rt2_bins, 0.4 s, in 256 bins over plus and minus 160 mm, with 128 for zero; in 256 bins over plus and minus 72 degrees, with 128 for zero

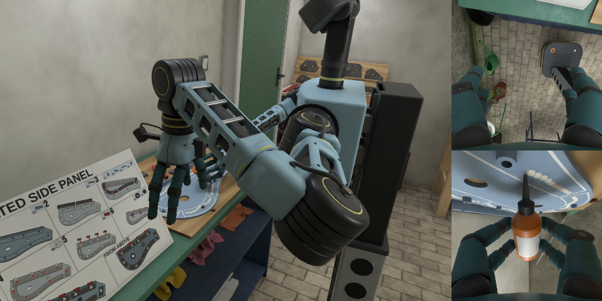R 454 -107 899, 42 80 -44, -89 46 0, 29, tips 19 -23 130, 19 23 131, -19 23 131, -19 -23 131. L 272 410 1123, 0 0 -100, 0 -100 0, 112, tips 19 66 131, 19 -66 131, -19 -66 131, -19 66 131. Base. Camera 16 884 1444, 31 -87 -38, -93 -35 5

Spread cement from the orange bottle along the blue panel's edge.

0 135 105 128 128 128 128 223 128 128 128 128 128 128 128 128 128 128 128 128 128 128 128 128 128 128 0 128 128 128 128 128 128 128 128 128 128 128 128 128 128 128
